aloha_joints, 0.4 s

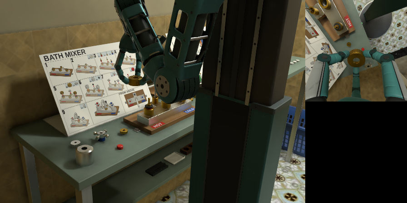R joints 99 7 129 -29 -105 -148, -21 -320 218, 0 0 -100, 84 55 0, 40, tips 0 -28 152, 25 15 152, -25 14 152. Torso joints 805. Base. Camera 620 369 526, -67 -64 -38, -69 72 1
[1.722, 0.127, 2.248, -0.515, -1.830, -2.578, 0.27, 0.000, -0.028, 0.152, 0.025, 0.015, 0.152, -0.025, 0.014, 0.152, 0.805, 0.000, 0.000, 0.000]

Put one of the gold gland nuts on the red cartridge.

[1.803, 0.137, 2.132, -0.491, -1.729, -2.541, 0.17, 0.000, -0.019, 0.148, 0.012, 0.007, 0.146, -0.012, 0.007, 0.147, 0.805, 0.000, 0.000, 0.000]
